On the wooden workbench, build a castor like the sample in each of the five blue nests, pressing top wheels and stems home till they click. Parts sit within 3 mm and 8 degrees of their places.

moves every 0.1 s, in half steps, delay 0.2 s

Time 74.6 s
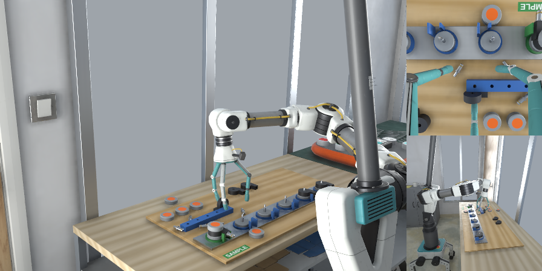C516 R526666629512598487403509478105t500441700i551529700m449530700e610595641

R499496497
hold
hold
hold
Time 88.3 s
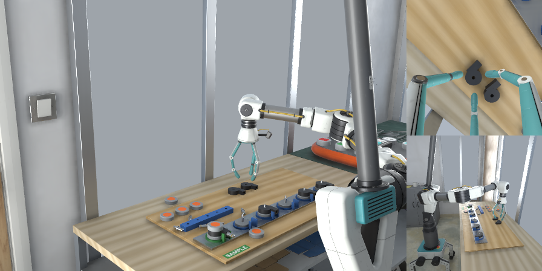C516 R547669691501600499450500413056t500465699i530517699m470518700e627605647

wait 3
R500496496
hold
hold
R497512497500496500500
R496530498500494500500
R496544498500494500500
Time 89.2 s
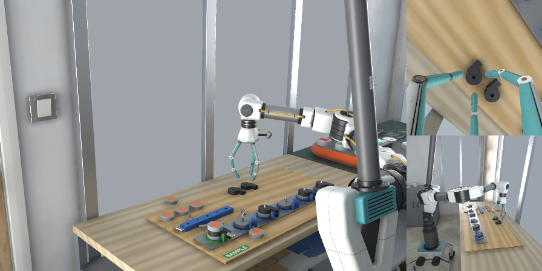C516 R546669691500600500451500413056t500465699i530517699m470518700e628605647

R497544497t500502500i498499500m503498500
R499536497502498501500t500505500i496498500m505497500
R499524497i496498500
R501514498t500505500i496498500m505497500
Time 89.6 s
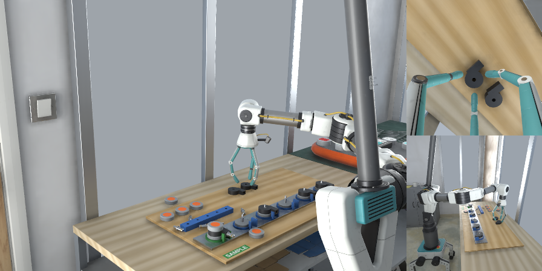C516 R546676691501600499453500412054t500466699i529517700m471517700e628609648

Rt500505500i496498500m505497500
Ri496497500m505497500
Rt500504500i496497500m505497500
Rt500501500i499499500m502498499
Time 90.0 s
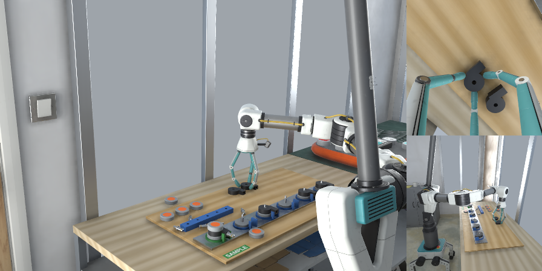C516 R546679691500600500453500412041t500473699i524514699m477513700e628610648

R500492496t500506498i493496498m507495497
R500466496t500510497i487493496m513492495
R501436494t500513496i483491494m516490494
R510410478i484491495e507460494
R524406458i485491495e529454494
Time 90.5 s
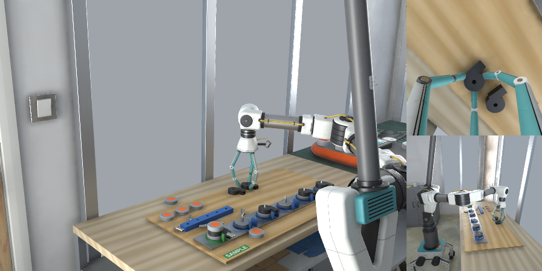C516 R546677691500600500453500412038t500474699i522513699m479513699e628609648

R544430430500502500500
R558460408
R569486393498502499500
R571496390498502499500e597502495
